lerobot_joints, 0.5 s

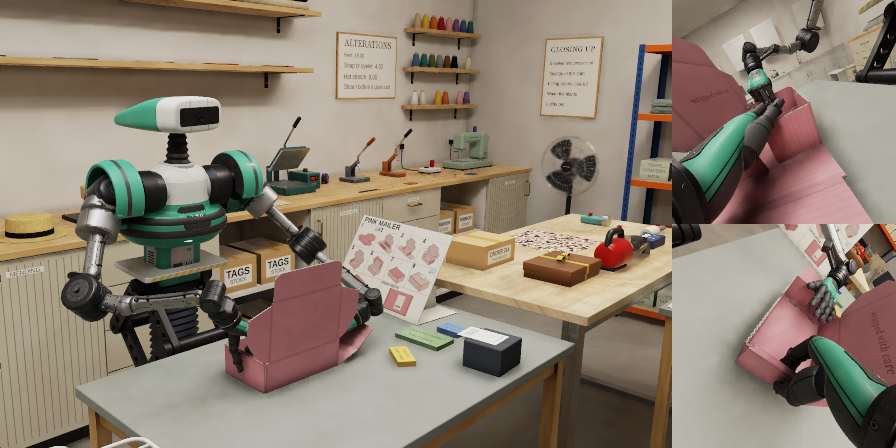R joints 32 32 -37 95 68 -78 -55, 446 -99 42, 3 -7 -100, 3 100 -6, 5, tips 15 35 124, 23 55 124, 7 55 123, -10 43 53, -23 41 51. L joints 38 31 -39 57 114 -86 -90, 440 139 13, -25 -48 -84, -2 87 -49, 29, tips 55 -104 74, 27 -144 97, 4 -153 102, -17 -145 97, -41 -124 81. Torso joints 305. Base. Camera 1655 -1031 726, -68 70 -21, 72 70 1
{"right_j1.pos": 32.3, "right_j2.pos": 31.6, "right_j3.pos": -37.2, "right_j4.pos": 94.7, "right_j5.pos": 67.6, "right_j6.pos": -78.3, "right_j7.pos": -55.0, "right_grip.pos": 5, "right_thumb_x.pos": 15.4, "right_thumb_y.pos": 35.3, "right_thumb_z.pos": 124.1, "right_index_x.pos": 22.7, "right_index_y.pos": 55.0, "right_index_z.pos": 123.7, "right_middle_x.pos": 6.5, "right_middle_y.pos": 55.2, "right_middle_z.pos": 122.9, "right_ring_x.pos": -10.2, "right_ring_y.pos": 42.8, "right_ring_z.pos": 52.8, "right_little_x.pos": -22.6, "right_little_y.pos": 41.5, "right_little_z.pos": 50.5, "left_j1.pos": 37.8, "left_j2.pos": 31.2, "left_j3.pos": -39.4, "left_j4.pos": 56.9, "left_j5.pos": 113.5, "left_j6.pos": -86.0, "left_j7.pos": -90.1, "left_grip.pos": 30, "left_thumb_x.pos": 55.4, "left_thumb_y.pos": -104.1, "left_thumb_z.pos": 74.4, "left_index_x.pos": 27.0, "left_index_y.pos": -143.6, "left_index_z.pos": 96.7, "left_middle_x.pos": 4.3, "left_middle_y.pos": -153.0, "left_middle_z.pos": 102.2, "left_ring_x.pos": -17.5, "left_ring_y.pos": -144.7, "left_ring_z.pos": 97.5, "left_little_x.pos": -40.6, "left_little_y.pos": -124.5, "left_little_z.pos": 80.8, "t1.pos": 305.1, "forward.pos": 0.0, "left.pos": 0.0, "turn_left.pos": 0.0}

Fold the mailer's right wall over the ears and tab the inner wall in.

{"right_j1.pos": 32.1, "right_j2.pos": 30.9, "right_j3.pos": -37.7, "right_j4.pos": 92.1, "right_j5.pos": 67.9, "right_j6.pos": -78.2, "right_j7.pos": -56.0, "right_grip.pos": 0, "right_thumb_x.pos": 17.7, "right_thumb_y.pos": 57.1, "right_thumb_z.pos": 116.0, "right_index_x.pos": 21.6, "right_index_y.pos": 49.0, "right_index_z.pos": 121.2, "right_middle_x.pos": 5.7, "right_middle_y.pos": 51.2, "right_middle_z.pos": 121.1, "right_ring_x.pos": -9.9, "right_ring_y.pos": 42.3, "right_ring_z.pos": 56.1, "right_little_x.pos": -22.1, "right_little_y.pos": 41.5, "right_little_z.pos": 50.7, "left_j1.pos": 36.3, "left_j2.pos": 31.7, "left_j3.pos": -39.4, "left_j4.pos": 57.6, "left_j5.pos": 113.6, "left_j6.pos": -86.0, "left_j7.pos": -89.4, "left_grip.pos": 30, "left_thumb_x.pos": 55.3, "left_thumb_y.pos": -104.4, "left_thumb_z.pos": 74.5, "left_index_x.pos": 26.8, "left_index_y.pos": -142.8, "left_index_z.pos": 97.2, "left_middle_x.pos": 4.3, "left_middle_y.pos": -152.8, "left_middle_z.pos": 102.2, "left_ring_x.pos": -17.5, "left_ring_y.pos": -145.0, "left_ring_z.pos": 97.7, "left_little_x.pos": -40.3, "left_little_y.pos": -122.2, "left_little_z.pos": 84.9, "t1.pos": 304.3, "forward.pos": -0.1, "left.pos": 0.0, "turn_left.pos": 0.0}
